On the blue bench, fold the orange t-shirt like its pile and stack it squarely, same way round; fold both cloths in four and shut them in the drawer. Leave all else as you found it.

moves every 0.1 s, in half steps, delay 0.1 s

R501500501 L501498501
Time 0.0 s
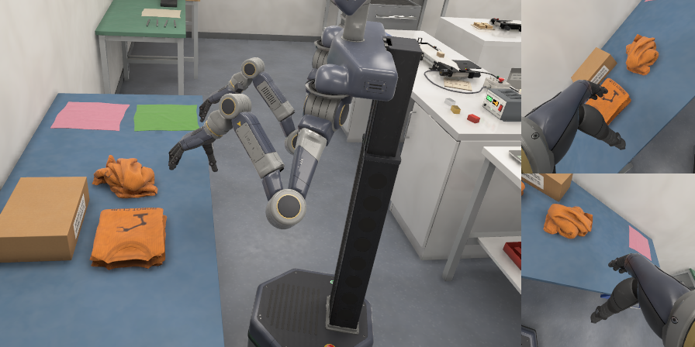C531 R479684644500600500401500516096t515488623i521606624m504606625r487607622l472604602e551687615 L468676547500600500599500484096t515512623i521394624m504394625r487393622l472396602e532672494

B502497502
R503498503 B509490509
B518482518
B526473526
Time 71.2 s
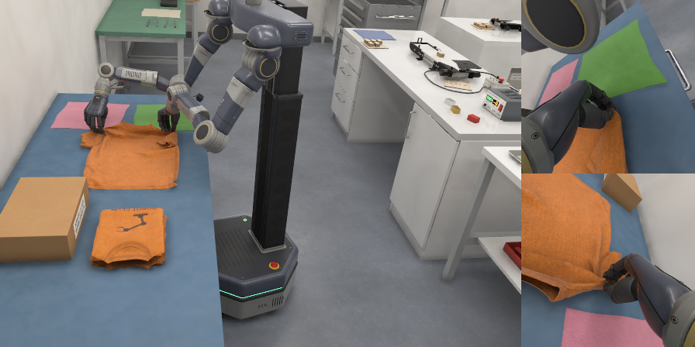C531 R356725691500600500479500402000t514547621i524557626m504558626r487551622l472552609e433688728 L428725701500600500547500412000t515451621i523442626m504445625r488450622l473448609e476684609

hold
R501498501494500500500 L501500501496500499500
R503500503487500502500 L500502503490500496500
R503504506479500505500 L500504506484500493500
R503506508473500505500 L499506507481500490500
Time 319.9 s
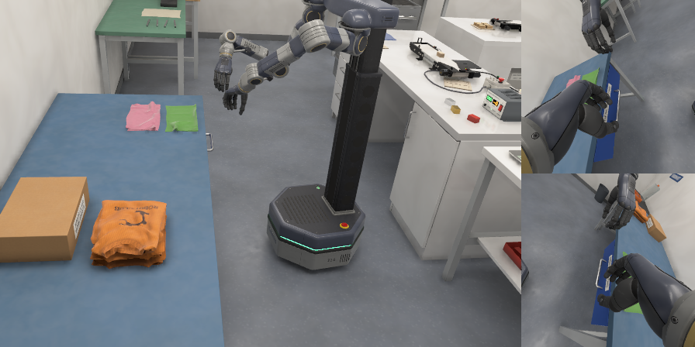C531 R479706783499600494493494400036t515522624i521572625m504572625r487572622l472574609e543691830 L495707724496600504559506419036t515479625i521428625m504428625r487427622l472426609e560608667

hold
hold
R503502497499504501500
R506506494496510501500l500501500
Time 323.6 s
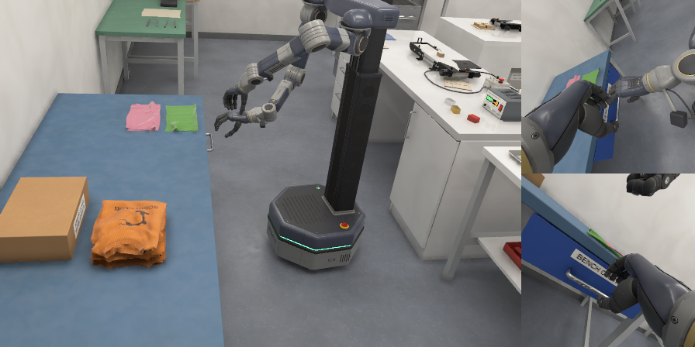C531 R478745744439579492422438489043t515518624i521576625m504576626r487576622l472578609e563698820 L494707724497600504559506419036t515479625i521428625m504428625r487427622l472426609e560608667

R493506499t500501500m500499500
R486512497t500504500i500499500r500498500l500498500
R479518496t501510498i500495499m500497499r500497500l500496500
R476522496499500499500t500503500i500498500m500499500
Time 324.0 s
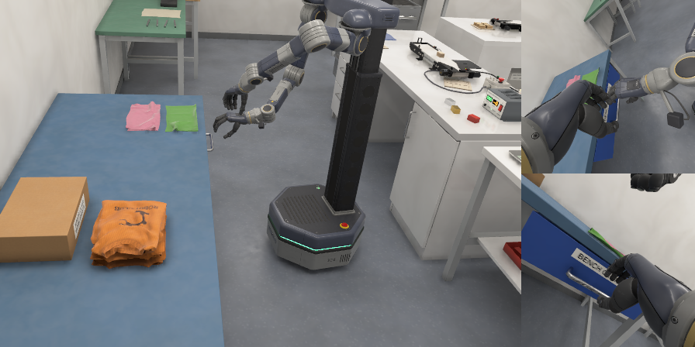C531 R475748744439579492422438489040t515520624i521575625m504575625r487575622l472577609e559697817 L494707724497600504559506419036t515479625i521428625m504428625r487427622l472426609e560608667

R476524496t501509498i500495499m500496499r500497500l501497500
R477526495t500499500i500500501m500499500
R477526495t500508499i500496500m500497500l500498500
R477526498t499498501i500501500m500500501
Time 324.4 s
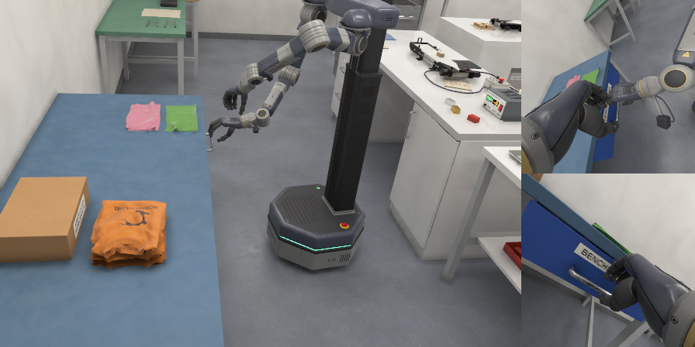C531 R470754742439579492422439489030t516527623i521571625m504572625r487571622l473574609e553694812 L494707724497600504559506419036t515479625i521428625m504428625r487427622l472426609e560608667

R479528499t500506499i500496499m500498500r500499500
R483524497t500495501i500500501
R487516499i500500501
R492508500
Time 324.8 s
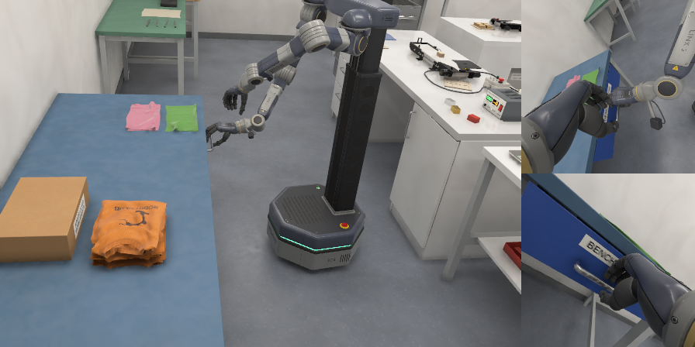C531 R465760741439579491422438489025t515528623i521569625m504566624r487570622l472573609e548691804 L494707724496600504559506419036t515479625i521428625m504428625r487427622l472426609e560608667

R494504503m500505502
Rm500507502
Rm500508503
Ri500497500m500506503r500499500l500499500
Rt500504500i500493499m500499502r500495500l500495500
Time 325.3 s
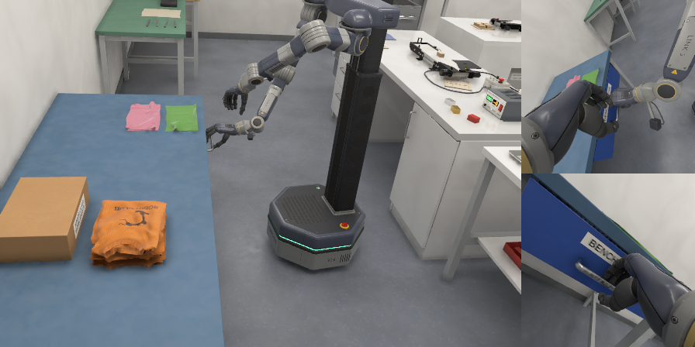C531 R465760741439578491422438489028t515524624i521570626m504565624r487570622l472573609e548690803 L495707724496600504559506419036t515479625i521428625m504428625r487427622l472426609e560608667

Rm500498501r500495500
Ri500494500m500496501r500494500l501494500
Rt500504500i500496500m500496500r500494500l501494500
Ri500496500m500496500r500494500l500494500
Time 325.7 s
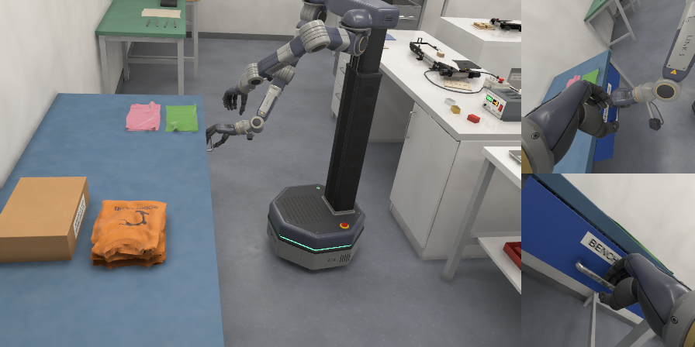C531 R464761741439579492422438489019t515528624i521562625m504560625r487564622l472567609e548690803 L494707724497600505559506419036t515479625i521428625m504428625r487427622l472426609e560608667

Rt500504500i500495500m500496500r500494500l500494500
Rt500504500i500495500m500496500r500494500l500494500
Rt500504500i500495500m500496500r500494500l500494500
Rt499504500i500495500m500496500r500494500l500494500
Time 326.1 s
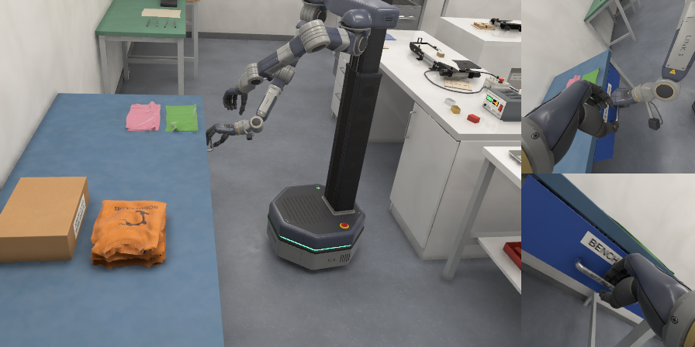C531 R464761742439579492422439489009t516533624i521557625m504556625r487557622l472559610e548690803 L494707724497600504559506419036t515479625i521428625m504428625r487427622l472426609e560608667

Rt499504500i500495500m500496500r500495500l500495500
Rt500504500i500496500m500497500l501499499
Rt500505500l501500499
Rt500505500
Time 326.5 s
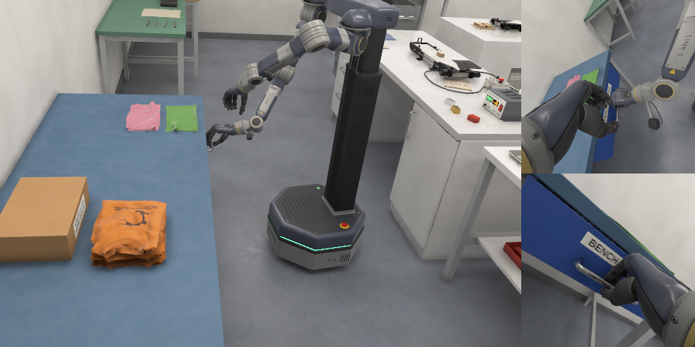C531 R464761741439579492422439489000t515537624i521552626m504551625r487551622l472556610e548690803 L494707724497600504559506419036t515479625i521428625m504428625r487427622l472426609e560608667

Rt500501500i500498499r500498500
Rt502515494i499489496m500496498r500496500l500498499
Rt504530485i498481491m501492496
Rt506537478i497477488m501490495r501493497l501497499
R506496503t505535479r502493496
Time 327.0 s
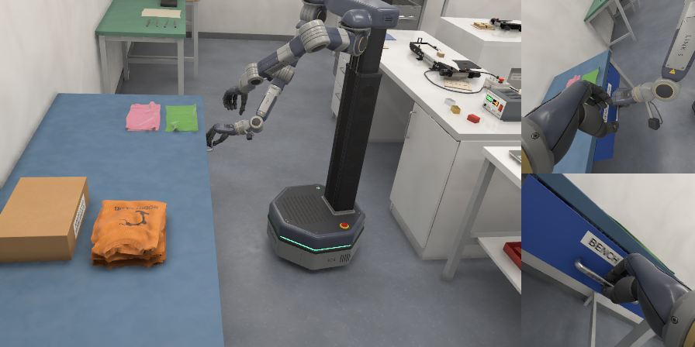C531 R464761742440579492422439489000t515542623i521550625m505547623r487549623l472557609e548690803 L494707724497600505559506419036t515479625i521428625m504428625r487427622l472426609e560608667

R511494503i498477488
R514494503t505534480
R514494503r501496498
R514494503
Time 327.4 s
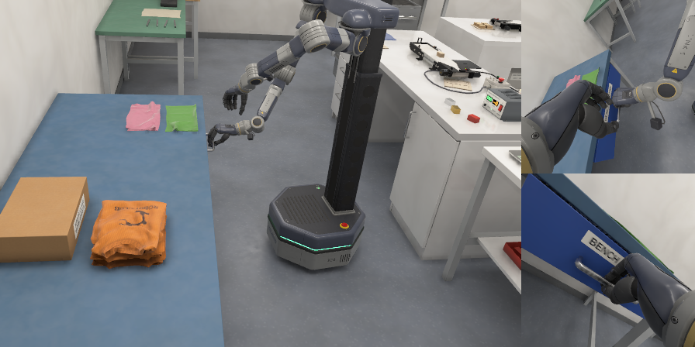C531 R466761742440579492422439489000t515542623i521550625m506546623r488547621l472557609e549691805 L494707724497600504559506419036t515479625i521428625m504428625r487427622l472426609e560608667

R514494503
R513494504
R513494504
R511494503
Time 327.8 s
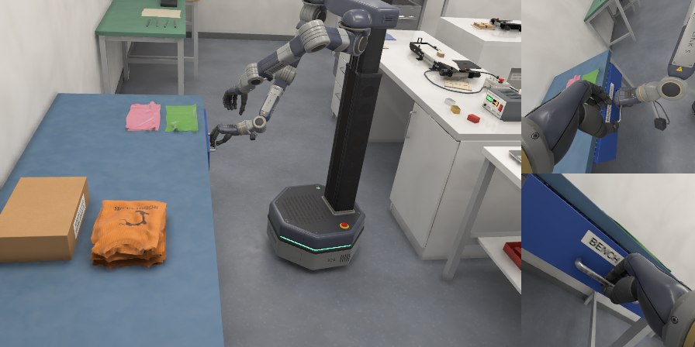C531 R468761742440579491422439489000t516542623i521550625m506546623r488547621l472557609e551692807 L494707724497600505559506419036t515479625i521428625m504428625r487427622l472426609e560608667

hold
hold
hold
R504494501t505535479l500498500
R511494503
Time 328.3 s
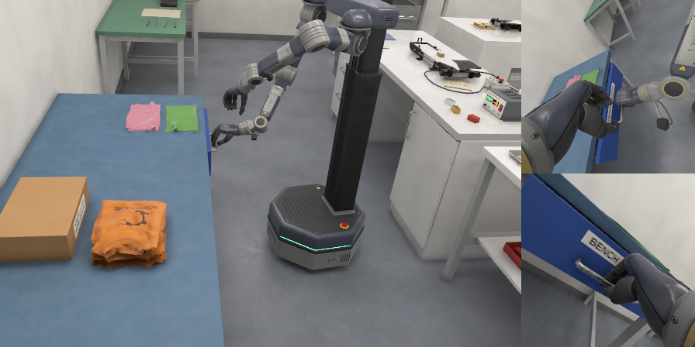C531 R470761742440579492422439489000t515542623i521550625m506546623r488547621l472557609e551693808 L494707724497600505559506419036t515479625i521428625m504428625r487427622l472426609e560608667

R521494504
R528494505l501497499
R535494506
R541494506
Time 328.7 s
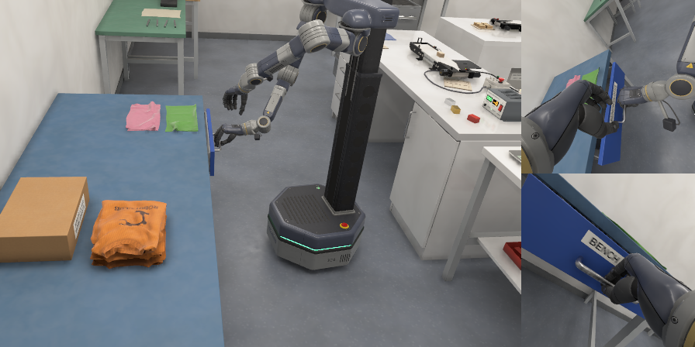C531 R475761743440579491422439489000t516542623i521550625m506546623r488547621l472557609e555695811 L494707724497600505559506419036t515479625i521428625m504428625r487427622l472426609e560608667

R544492506
R544492506
R544494506
R544494506
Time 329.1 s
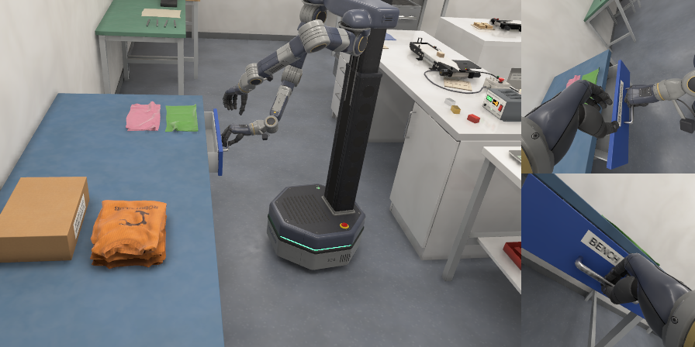C531 R484761744440579492422439489000t516542623i521550625m506546623r488547621l472557609e560697815 L494707724497600505559506419036t515479625i521428625m504428625r487427622l472426609e560608667

R544492506
R543492508
R543492508
R544492506
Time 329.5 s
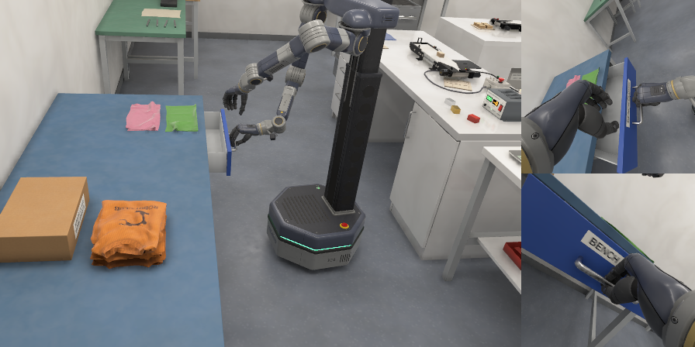C531 R493761746440579491422439489000t516542623i521550625m506546623r488547621l473557609e565698819 L494707724497600505559506419036t515479625i521428625m504428625r487427622l472426609e560608667

R544492506
R544492506
R543492508
R543492508
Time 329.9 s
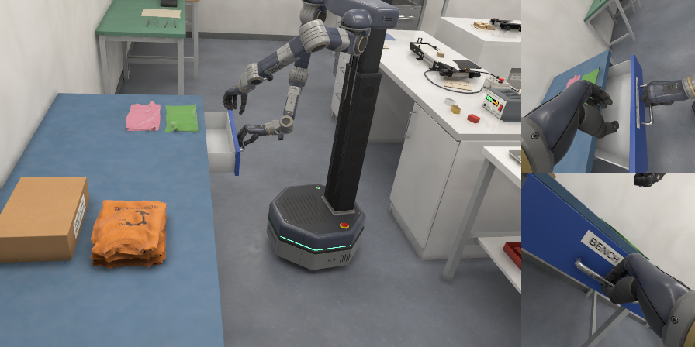C531 R502761747440579491422439489000t516542623i521550625m506546623r488547621l473557609e569699822 L494707724497600505559506419036t515479625i521428625m504428625r487427622l472426609e560608667

R541492506
R538492506
R531492505
R523492505
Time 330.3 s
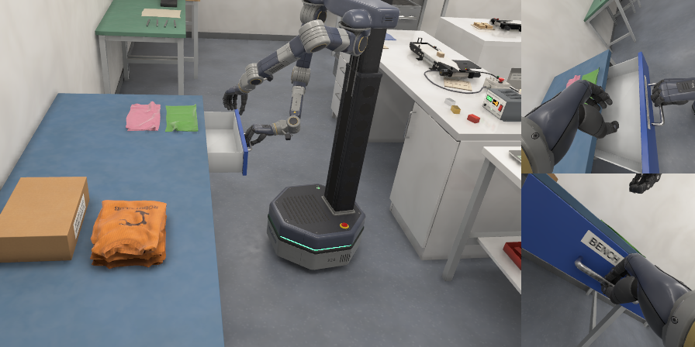C531 R510761748440579491422439489000t516542623i521550625m506546623r488547621l473557609e571699824 L494707724497600505559506419036t515479625i521428625m504428625r487427622l472426609e560608667

R514492503
hold
R503492503
hold
hold
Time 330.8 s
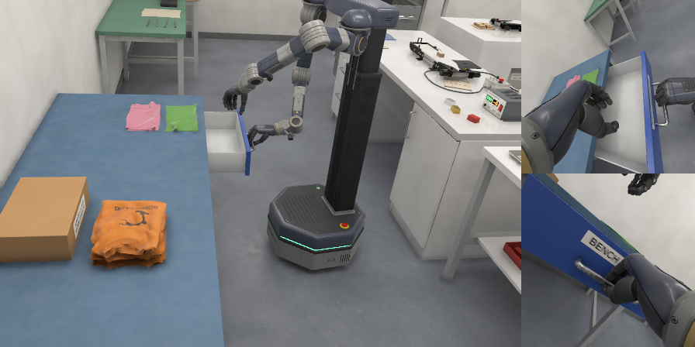C531 R511761748440579491422439489000t516542623i521550625m506546623r488547621l473557609e571699824 L494707724497600505559506419036t515479625i521428625m504428625r487427622l472426609e560608667

R504492501
R509492503
R513492504
R516492504
R514492503
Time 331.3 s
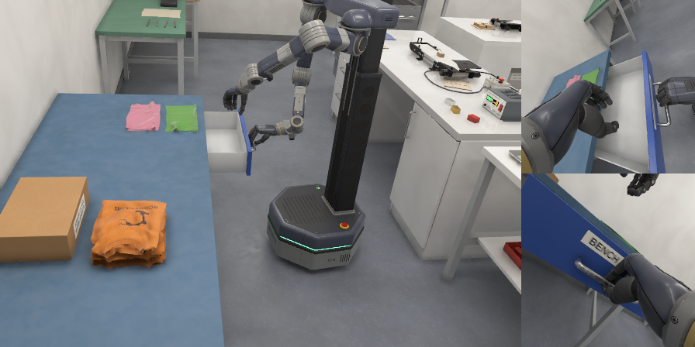C531 R513761748440579492422439489000t516542623i521550625m506546623r488547621l473557609e572699825 L494707724497600505559506419036t515479625i521428625m504428625r487427622l472426609e560608667

R513492504
R513492504
R513492504
R513492504
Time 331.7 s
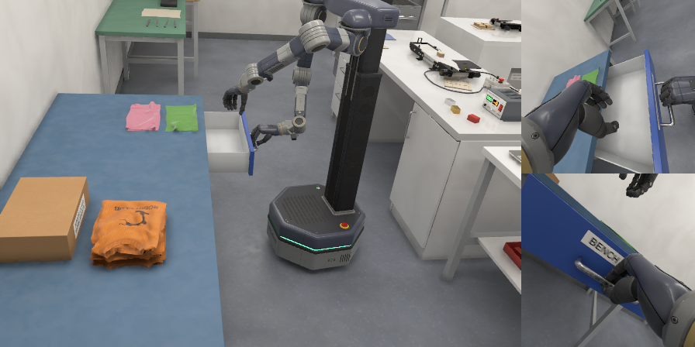C531 R516761749440579491422439489000t516542623i521550625m506546623r488547621l473557609e572700825 L494707724497600505559506419036t515479625i521428625m504428625r487427622l472426609e560608667

R516492504
R516492504
R513492504
R513492504
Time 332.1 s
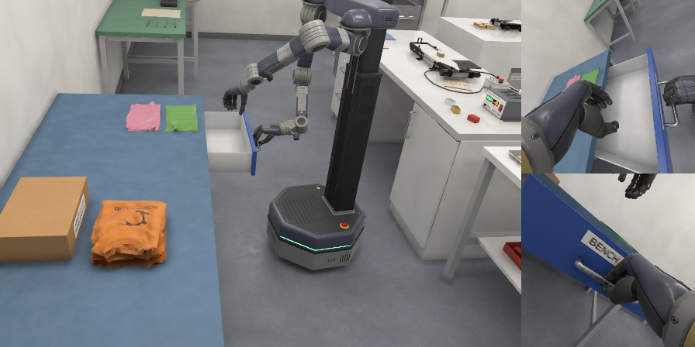C531 R518761749440579491422439489000t516542623i521550625m506546623r488547621l473557609e573700826 L494707724497600505559506419036t515479625i521428625m504428625r487427622l472426609e560608667

R514492505
R516492504
R513492504
R513492504
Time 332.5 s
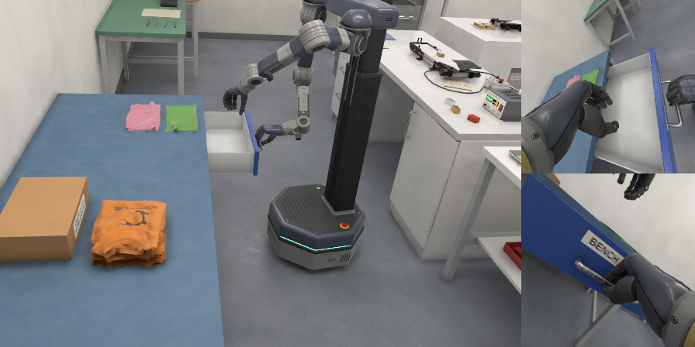C531 R521761749440579491422439489000t516542623i521550625m506546623r488547621l473557609e573700826 L494707724497600505559506419036t515479625i521428625m504428625r487427622l472426609e560608667

R513492504
R514492505
R514492505
R514492505
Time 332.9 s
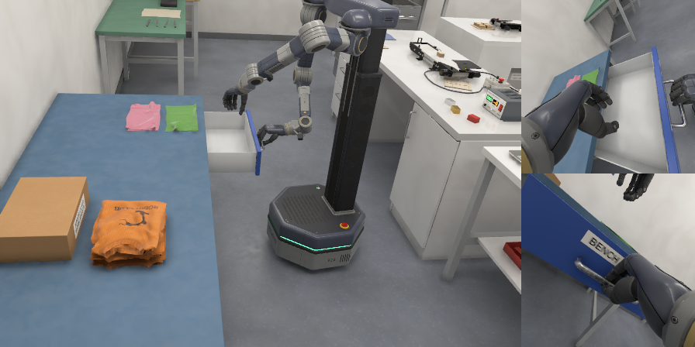C531 R523761750440579491422439489000t516542623i521550625m506546623r488547621l473557609e574700826 L494707724497600505559506419036t515479625i521428625m504428625r487427622l472426609e560608667

R513492504
R513492504
R513492504
R514492505
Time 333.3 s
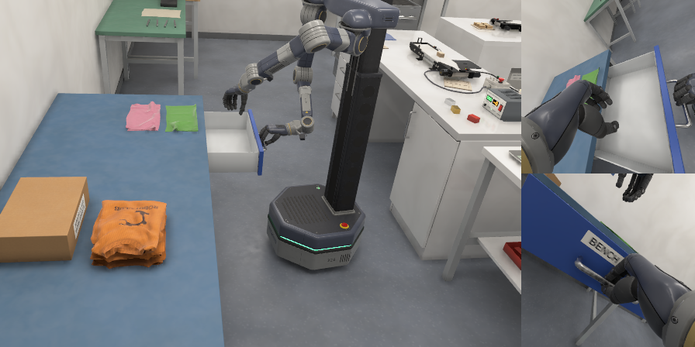C531 R525761750440579491422439489000t516542623i521550625m506546623r488547621l473557609e574700826 L494707724497600505559506419036t515479625i521428625m504428625r487427622l472426609e560608667

R514492505
R514492505
R514492505
R514492505
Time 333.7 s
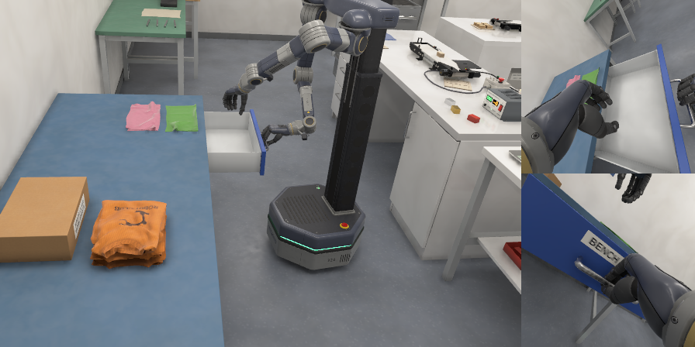C531 R528761750440579491422439489000t516542623i521550625m506546623r488547621l473557609e574700827 L494707724497600505559506419036t515479625i521428625m504428625r487427622l472426609e560608667

R514492505
R514492505
R514492505
R511492505
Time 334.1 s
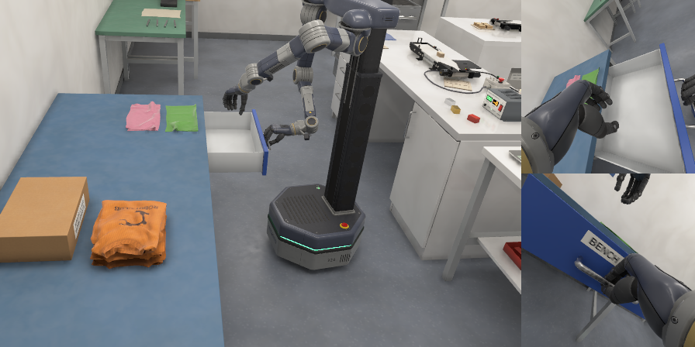C531 R531761751440579491422439489000t516542623i521550625m506546623r488547621l473557609e574700827 L494707724497600505559506419036t515479625i521428625m504428625r487427622l472426609e560608667

hold
hold
R501498501500500500500
hold
hold
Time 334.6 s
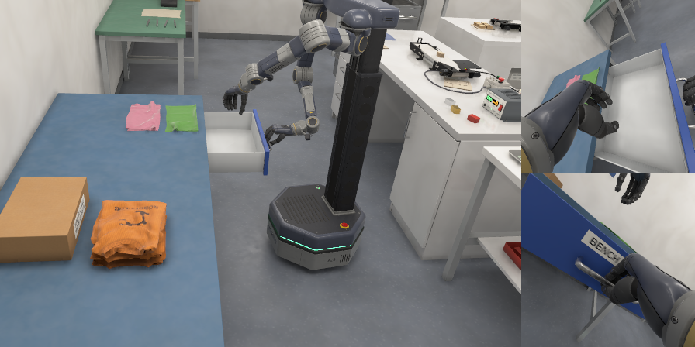C531 R531761751440579491422439488000t516543623i521550625m506546623r488547621l473557609e574700826 L494707724497600505559506419036t515479625i521428625m504428625r487427622l472426609e560608667

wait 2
R501500501500500500500
hold
R501498501i498478488
Rt504533479
Rt502522488i499486494m499497498r500498499l500498500
